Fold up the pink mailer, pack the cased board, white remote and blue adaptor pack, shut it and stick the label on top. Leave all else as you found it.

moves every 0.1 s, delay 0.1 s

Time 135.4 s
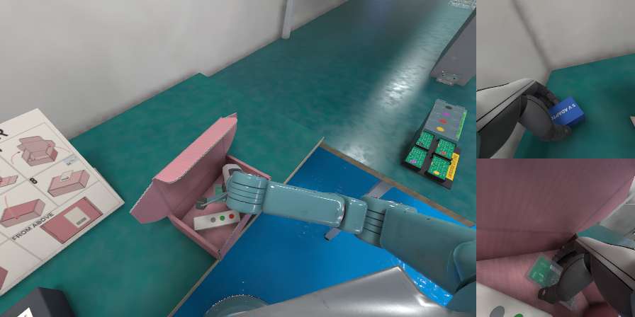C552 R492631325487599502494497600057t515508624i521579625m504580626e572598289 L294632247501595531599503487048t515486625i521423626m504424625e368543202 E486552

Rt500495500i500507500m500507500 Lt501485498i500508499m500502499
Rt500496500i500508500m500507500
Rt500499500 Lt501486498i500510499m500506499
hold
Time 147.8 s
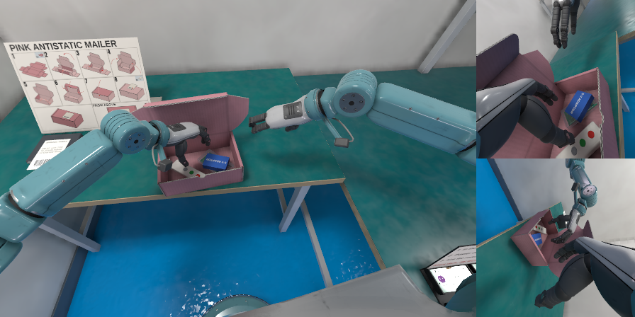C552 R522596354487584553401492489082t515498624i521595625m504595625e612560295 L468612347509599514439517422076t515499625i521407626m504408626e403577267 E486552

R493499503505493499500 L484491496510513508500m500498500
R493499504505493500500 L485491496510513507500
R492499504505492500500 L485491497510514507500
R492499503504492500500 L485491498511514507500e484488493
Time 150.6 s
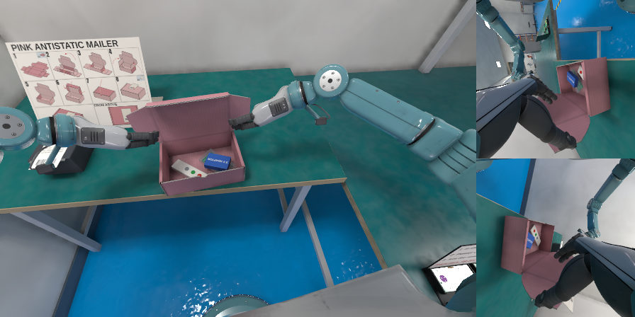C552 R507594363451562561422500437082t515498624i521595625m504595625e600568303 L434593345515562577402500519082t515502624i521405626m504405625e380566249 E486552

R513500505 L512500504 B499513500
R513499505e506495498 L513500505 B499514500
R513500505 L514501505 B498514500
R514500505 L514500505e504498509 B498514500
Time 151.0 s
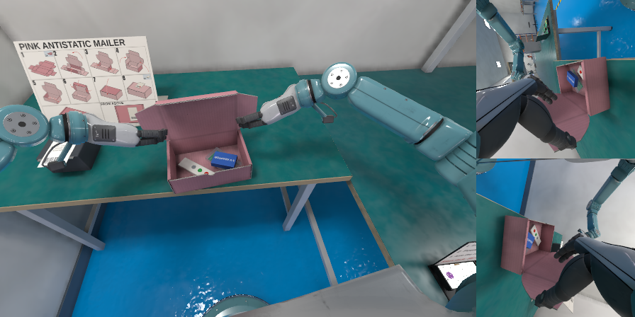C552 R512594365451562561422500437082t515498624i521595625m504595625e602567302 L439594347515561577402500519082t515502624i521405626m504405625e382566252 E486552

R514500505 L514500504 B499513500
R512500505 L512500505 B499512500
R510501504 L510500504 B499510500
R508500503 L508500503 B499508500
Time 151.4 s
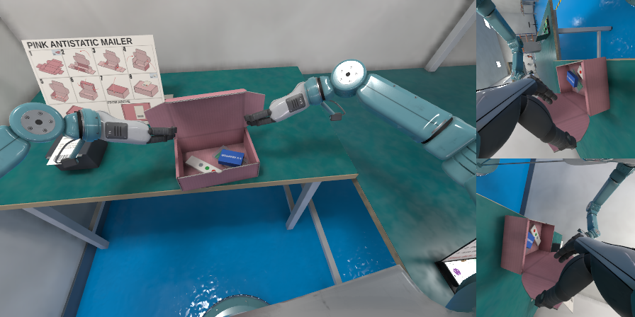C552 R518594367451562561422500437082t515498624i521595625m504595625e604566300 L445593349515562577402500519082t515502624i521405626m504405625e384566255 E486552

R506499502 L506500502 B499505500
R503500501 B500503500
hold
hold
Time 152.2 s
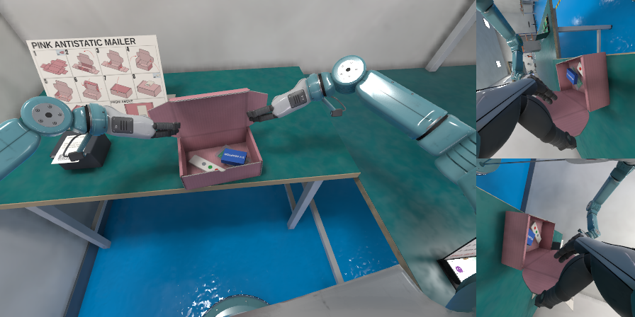C552 R518593374451562561422500437082t515498624i521595625m504595625e601567303 L445593357515561578402500519082t515502624i521405626m504405625e386566259 E486552

R493500515501494500500t501508501i500495501m500497500 L499500515500506500500t500492501i500504501m500503500
R496498500501494500500t500503500i500496500m500496500 L504498502501506500500t500497500i500503500m500504500
R495500497t500502500i500498500m500499500 L506499501501504500500i500501500m500501500
R493501498500501500500t500507500i500496500m500497500 L507501501500500500500t500494500i500504500m500502500
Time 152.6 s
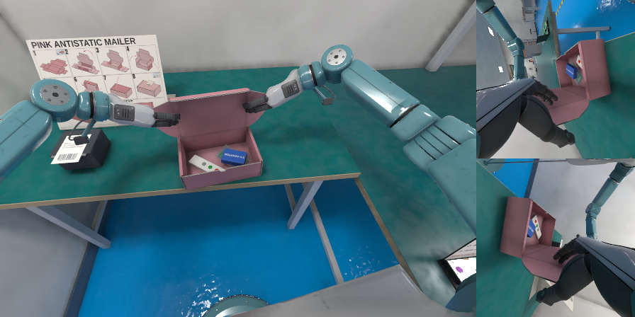C552 R515593380446561558427500432072t515504625i521590626m504592625e590567309 L445593363521561576404500526073t515497625i521409626m504408625e394566267 E486552

R493501495500504500500t500502500i500498500m500496500 L508501499499495500500t500498500i500501500m500504500
R494500493500510499500t500503500i500497500m500495500 L508501496499489500500t500497500i500503500m500505500
R495500491500515499500t500502500i500497500m500495500 L508501495500485500500t500498500i500504500m500505500
R495500491500518500500t500498500i500497500m500495500e521496489 L508501494500482500500i500502500m500505500e487493491
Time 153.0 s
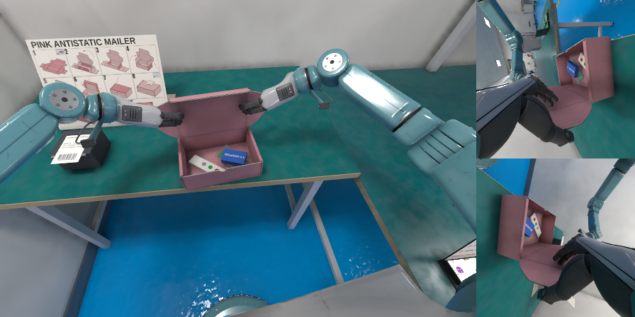C552 R512594378453562563420501440066t515507625i521588626m504588625e592567308 L448594362513562577401500517067t515494625i521411626m504412625e393566266 E486552

R496501491500519501500i500497500m500495500 L508500493500481500500t500502500i500504500m500505500
R497500492500518501500t500498500i500497500m500495500 L508500493500482500500i500507500m500505500
R497500492500517500500t500499500i500494500m500495500 L507500494500483499500i500509500m500505500
R496500493500515500500t500499500i500496500m500495500 L507500495500485499500t501501500i500508500m500505500
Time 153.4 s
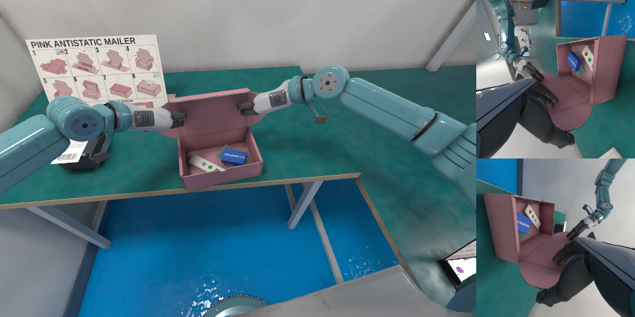C552 R512594375470562573407501462067t515503625i521584626m504584626e600566304 L450594360492562578400499491065t514498625i521417626m504417625e389564263 E486552

R496500493500513501500i500496500m500495500 L507500495500487500500m500505500
R496500493500511500500i500495500m500495500 L507499496500489500500i500505500m500505500
R496499493500510500500t501500500i500495500m500495500 L507499496500490500500t501500500i500506499m500505500
R496499493i500494500m500495500 L507499496500495500500m500505500
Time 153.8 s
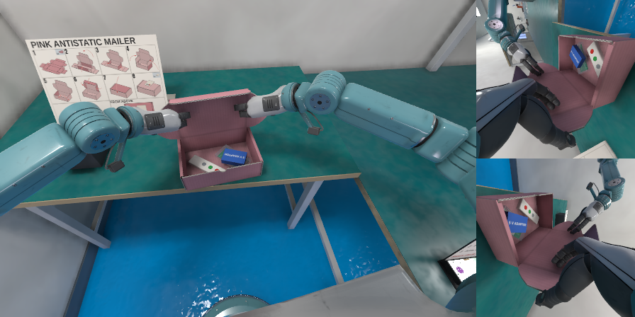C552 R511594372484561577402501479064t515500624i521578626m505579626e601566302 L452594358479562576404500474062t515500624i521425626m505423625e391569263 E486552

R496500493500500500500i500494500m500495500 L507500496500500500500i500506500m500505500
R495500493500496500500i500493500m500495500 L507500496500504500500i500504500m500505500
R495500494499495500500i500493500m499495500 L508500496500505500500i500504500m500505500
R496500496i500494500m499495500 L506500498i500504500m500505500
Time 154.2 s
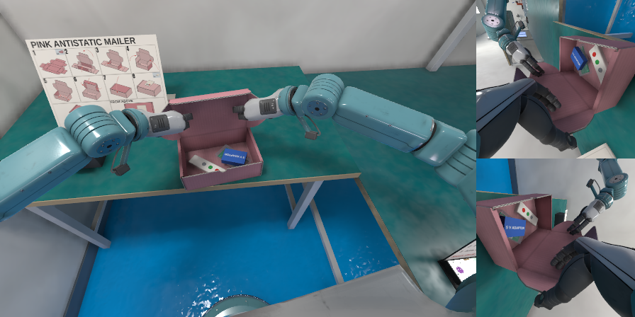C552 R509594369483561577402500478059t516497624i521570626m505573626e601567302 L455594356480561576403500474057t515503624i521431625m505429625e392570263 E486552

R497501498500499500500i500494500m500494500 L504501500i500505500m500505500
R497502499m500494500 L503502501m500505500
R498502499i500494500m500494500 L502503501t500494501i500501500m500501500
R498502499m500494500 L502503501t500488501i500503499m500501499
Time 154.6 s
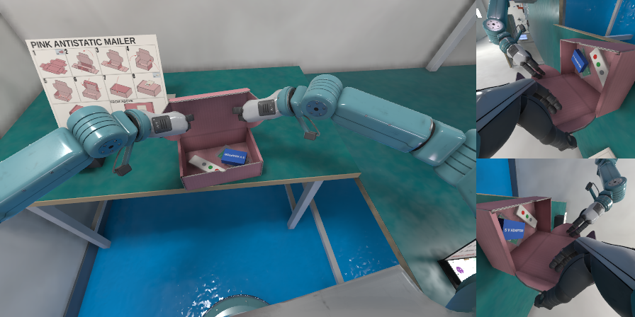C552 R508594368481561577403500477053t515497624i521564626m504566626e601567302 L457594356481561577403501476052t515502624i521436625m505435625e393570263 E486552

R497502500i500494500m500494500 L503502501t500485501i500505498m500501499
R496502500i500496499m500494499 L504502501t501480501i500508497m500503498
R496502500t501507501i500496499m500499499 L504502502t501486500i500505498m500502499
Rt501513501i500494497m500499498 L503502502t501488500i500504499m500502499
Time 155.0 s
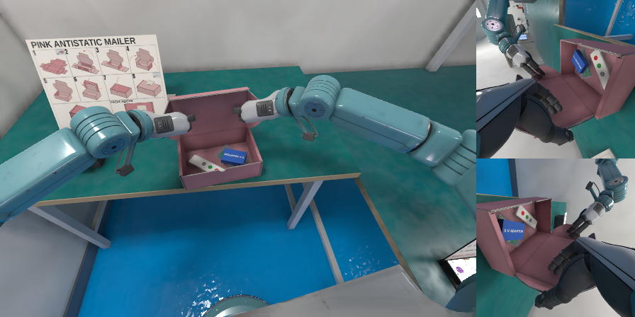C552 R507594368482561577403500477046t515498624i521557626m504559625e600568302 L458594356481561577403500476036t515490625i521442623m505437624e393571264 E486552

R498501500t501520501i500491496m500498498 Lt501491500
Rt501521500i500491496m500497498 Lt501484498i500508499m500509499
Rt501519499i499491498m500494499 Lt501485497i499511498m500511499
Rt501517498i499490499m500491500 Lt501485497i499512498m500512499
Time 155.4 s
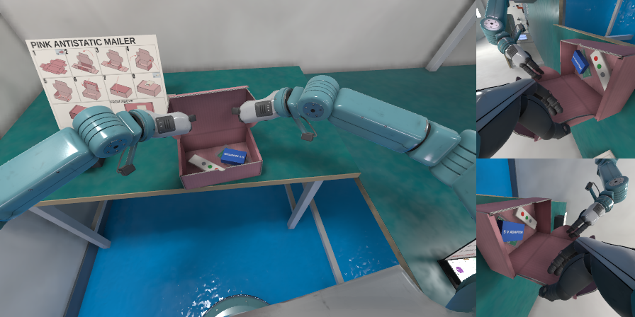C552 R506594368482561577403500477024t515514625i521548621m504557623e599568303 L458594356481561577403500476020t515479624i521448622m505442623e394571264 E486552

Rt501514498i499490499m501490500 Lt501488497i499510498m500509499
Rt501514497i499491497m501490499 Lt501490497i500508499m500507499
Rt500513497m501491498 Lt501491498i500507499m500506500
Rt500513497i499496498m500493499 Lt501490498i499507498m500506500
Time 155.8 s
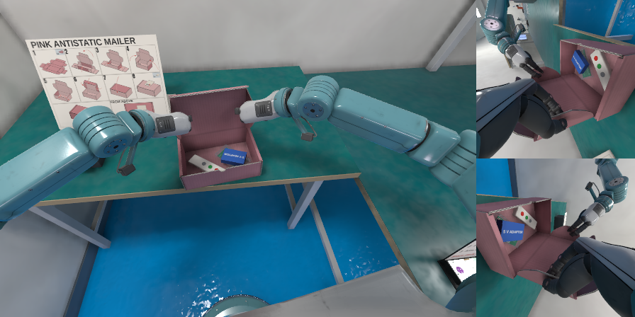C552 R506594368482561577403500477002t516525623i521539621m505546623e599568303 L458594356481561577403500476001t515471622i520457622m505453622e394571264 E486552

Ri498497499 Lt501488497i499507497m500506500
Rt501513497 Lt501484496
Rt501514496i498495497 Lt502484496m500502499
Rt501514497
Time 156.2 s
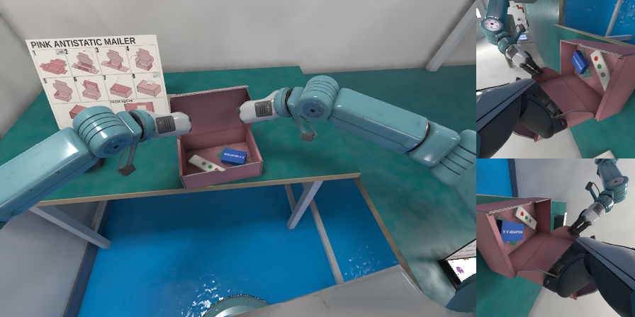C552 R506594368482561577403500477000t516527623i519540621m505542623e599568303 L458594356481561577403500476000t515472623i518459622m504457623e394571264 E486552

hold
hold
Rt501515496i499497498
R501506495504500501500 L501506496504500501500
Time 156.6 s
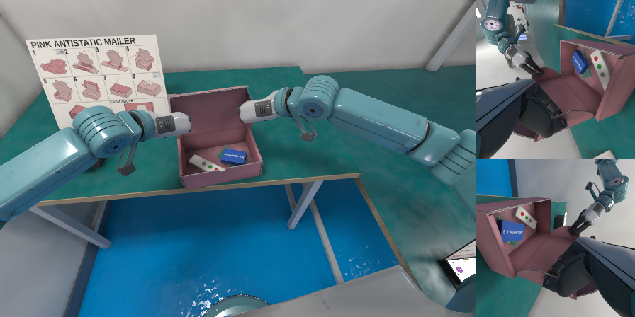C552 R506594368482561577403500477000t516526624i520538621m505541623e599568303 L458594356481561577403500476000t515471623i518458622m504457623e394571264 E486552

R503514486511500502500 L503514487511500503500
R504520480516500504500t502515496i499498499 L505520480516500504500
R504520481518500505500 L504521482518500504500
R503521485519500505500 L503521486519500504500
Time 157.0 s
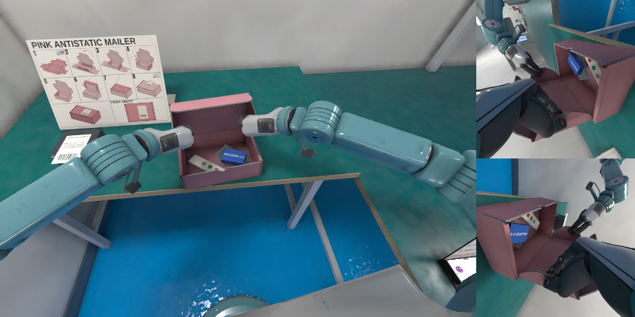C552 R507598363480547586403500477000t515526624i521538621m505541623e603573297 L460598351479547586403500476000t514471623i518458622m504457623e394579259 E486552

R502522488519499504500 L502522488519500505500i501508496
R502526488519500504500 L503525489519500505500
R502530489519500504500 L503529490519500504500
R503527491514500503500t504515496i498496498m500498499 L502527491515500503500
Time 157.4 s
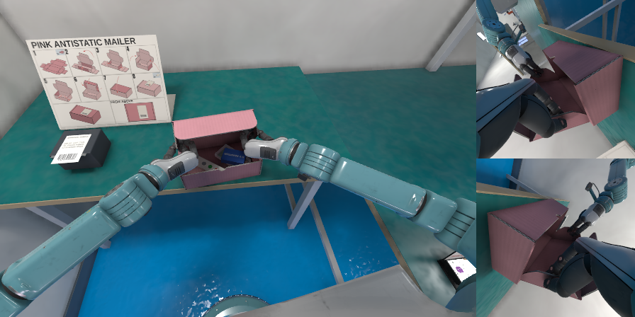C552 R508606357477520595403500476000t515527623i522539621m505541623e603588281 L461606346477521595403500477000t515471623i520458622m504457623e399594244 E486552

R503516496507500501500 L501516495
R502506500 L500506499502500501500
Rt503513497i499493496m501497498
hold
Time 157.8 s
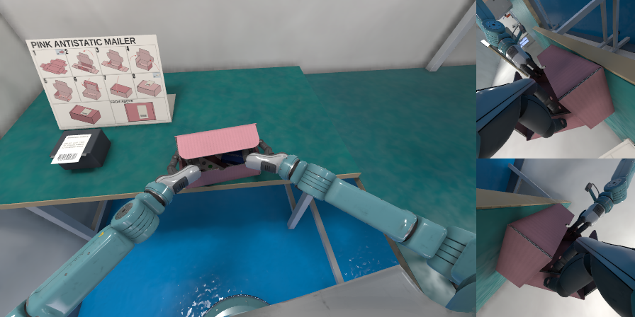C552 R509610355476510597403500476000t515528623i520541622m504542623e600596271 L462610344477510597403500477000t514471623i520458623m504457623e407602234 E486552

Rt503509498i500495497m500498498 L499502501
R505502502t501503499i500498499m499499499 L495502500
R509502503t500498500i500501500m499501500 L491501499
R509502503500501500500t500497500i499501500m500501500 L491502499
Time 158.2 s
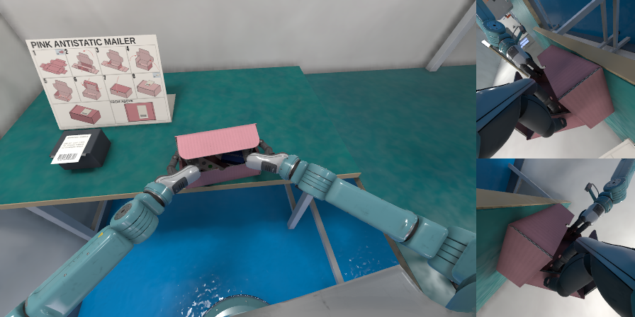C552 R509610355476510597403500476000t516529623i521543623m504544623e600596271 L461610343478510597403501477000t515469623i520456623m504455624e407602233 E486552

Rt500495500i499500500m500500499 Lt502490497i498513494m501505498
Rt500496500i499498499m500499498
Rt500494500i500503499m500504498
Rt500496501i500513500m500511500
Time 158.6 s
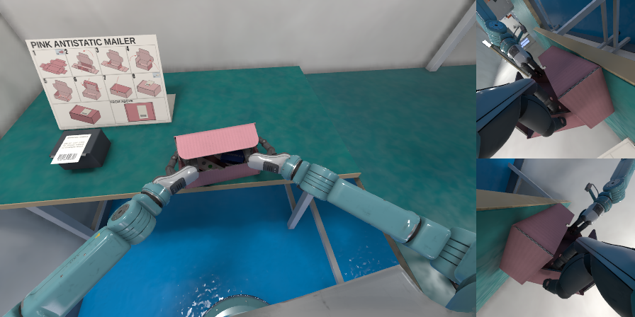C552 R510610355476510597403500476011t515524623i520550625m502551626e601595271 L460610343478510597403501478000t515468623i521456623m504455624e406602233 E486552

Rt500499501i501518500m500514499 Lt503489497
Rt500503501i501516498m502514499
R500501500t500502501i501509500m503512499
R501500496t500502500i501501500m502504500
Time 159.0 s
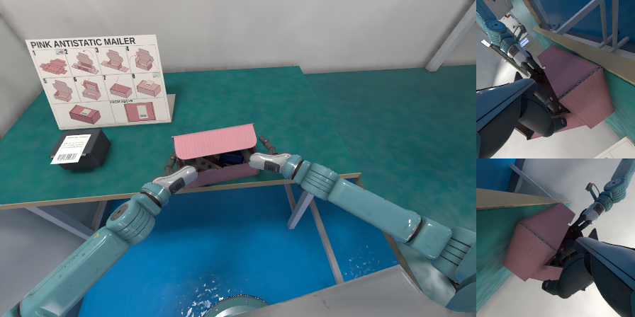C552 R511611356477510597403500477029t515523624i521568624m503566624e601595271 L460610343477510597403500477000t515470623i521457623m505456624e405602233 E486552

R502499490i500500501m500501501
R505498480t500501500
R507497472t500498500i500503501m500502501
R507497468
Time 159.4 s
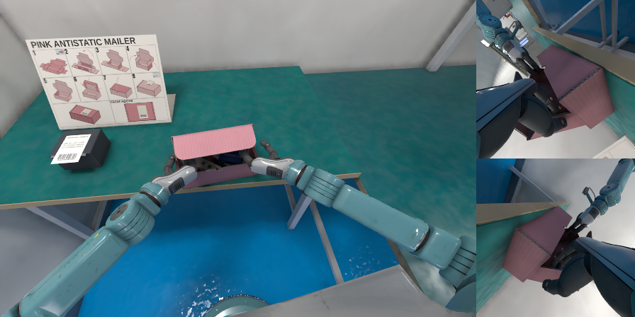C552 R513610350477510597403500477030t515524624i521568625m504569625e603595267 L459610343477510597403500477000t515470624i521457623m505456624e405602233 E486552

R507497469t500497500i500504500m500503500
R506497476t500497500i500503500m500504500
R504498484i500503500
R502499492m500502500
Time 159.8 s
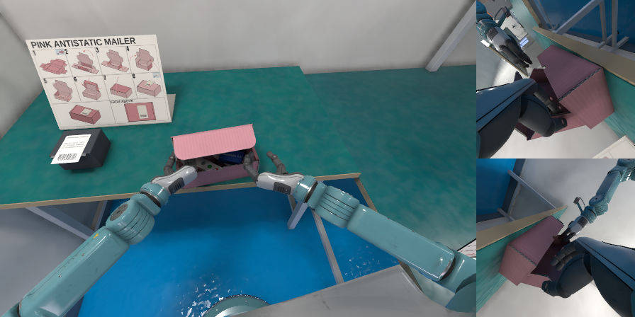C552 R516609338477510597403500477037t515521624i521573625m504573625e607595256 L459610343477510597403500477000t515470624i521457623m505456624e405602233 E486552

hold
hold
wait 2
R518498498t500497500i500502500m500502500
R534496498499501501500
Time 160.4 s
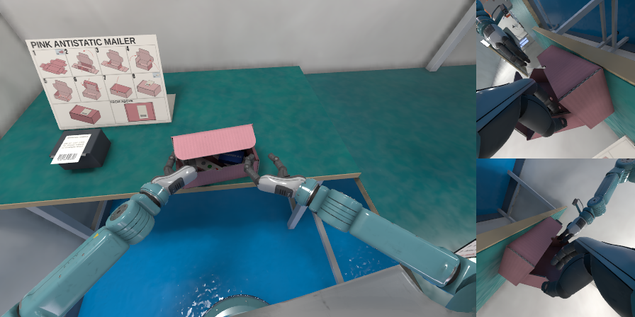C552 R516609337477510597403500477039t515520624i521574626m504574625e607595253 L459610343477510597403500477000t515470624i521457623m505456624e405602233 E486552

R534495502494504503500t500495500i500505500m500505500 L500501500
R523493509490509506500t500498500i500502500m500502500 Lt504487496i498512494m500502499
R514488514487512508500t500497500i500504500m500504500
R510485515487512508500t500498500i500502500m500502500
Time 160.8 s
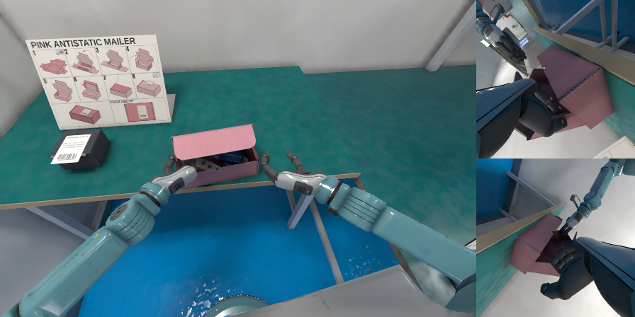C552 R528607338482517597402494483047t515516624i521578626m504578625e614589249 L459610343477510597403500477000t515470624i521458623m505456624e405602233 E486552

R506482515487512508500
R503481514487512508500
R501480513486512508500
R499481512486512508500
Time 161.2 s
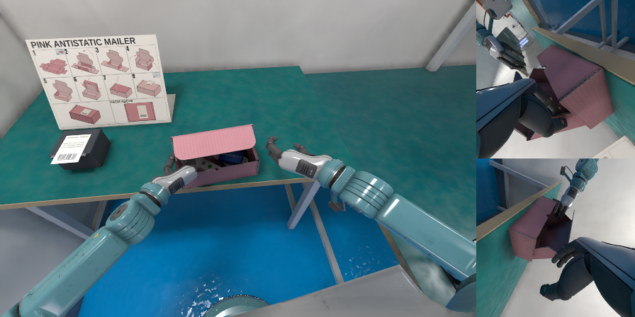C552 R532600344496534594402481502050t515515624i521579626m504580625e611591252 L459610343477510597403500477000t515471624i520458622m504457624e405602233 E486552

R496482511487511508500
R494483510487511508500
R493485509487512508500
R491485508487512508500
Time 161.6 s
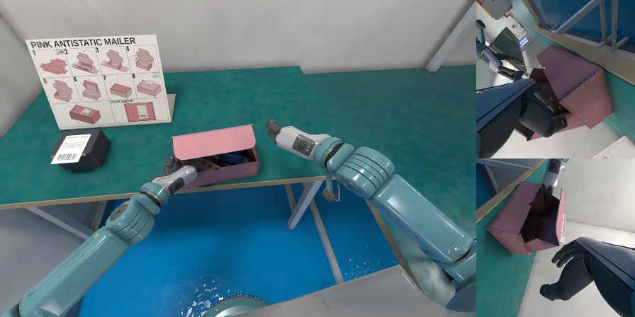C552 R531593348506552585407473523050t515514624i521579626m504580625e604597260 L459610343477510597403500477000t515471624i520458622m504457624e405602233 E486552

R489486507487512507500
R488487507486512507500
R486489506486512508500
R485490504487511508500
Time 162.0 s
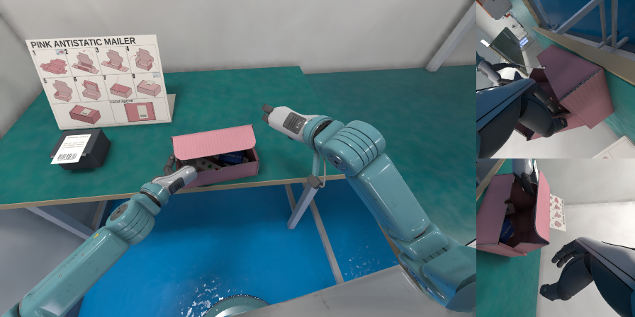C552 R527588351513568572416469544050t515514624i521579626m504580625e589602272 L459610343477510597403500477000t515471624i520458622m504457624e405602233 E486552

R483491502487511508500
R482492502486512508500
R480493501486512508500
R479494500487511507500e466491522
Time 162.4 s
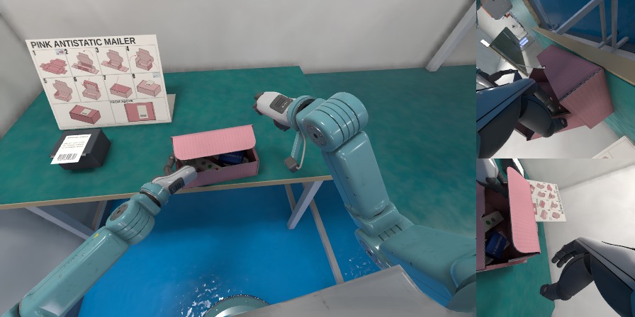C552 R520585352514582555428470563050t515514624i521579626m504580625e572603283 L459610343477510597403500477000t515471624i520458622m504457624e405602233 E486552

R478495499487511507500e476486524
R477497498487512508500e483483525
R476498497486512508500e485482524
R474499497486512508500e484482522
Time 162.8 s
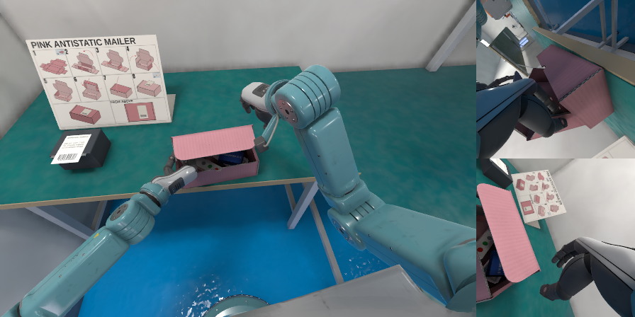C552 R511583350512593535443477579050t515514624i521579626m504580625e560598293 L459611343477510597403500477000t515471624i520458622m504457624e405602233 E486552

R473499496487512508500e484483519
R472501494487511508500e484484516
R471502493487511508500e484485513
R472504493488511508500e485486511
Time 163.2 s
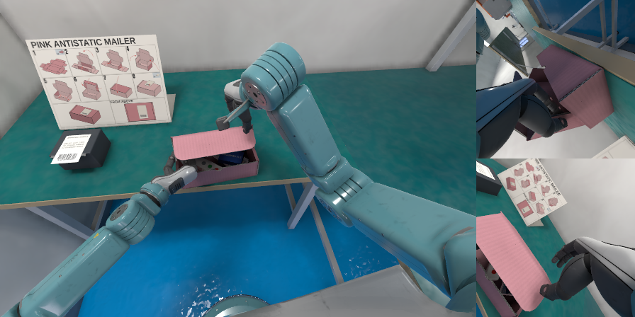C552 R499583348506599515460489591050t515514624i521579626m504580625e553590301 L459611343477510597403500477000t515471624i520458622m504457624e405602233 E486552

R482510496492507505500e497492506
R494515499e510498503
R500515500e514501501 L500501500
R500512500500500501500e511502500
